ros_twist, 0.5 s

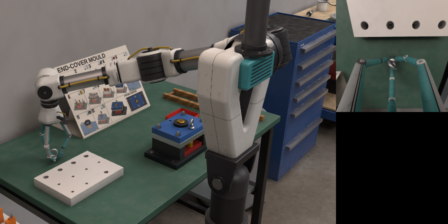R 700 33 870, 0 0 -100, 51 86 0, 17, tips 0 -14 199, 14 8 199, -13 8 199. Base. Camera -494 964 1735, 54 -73 -42, -80 -60 3

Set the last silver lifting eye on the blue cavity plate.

twist: {linear: {x: -0.002, y: -0.001, z: 0.064}, angular: {x: 0.00, y: 0.00, z: 0.00}}
gripper: {position: 0.003}
thumb: {thumb_x: 0.000, thumb_y: 0.000, thumb_z: 0.000}
index: {index_x: 0.000, index_y: 0.000, index_z: 0.000}
middle: {middle_x: 0.000, middle_y: 0.000, middle_z: 0.000}
cmd_vel: {linear: {x: 0.000, y: 0.000}, angular: {z: 0.000}}
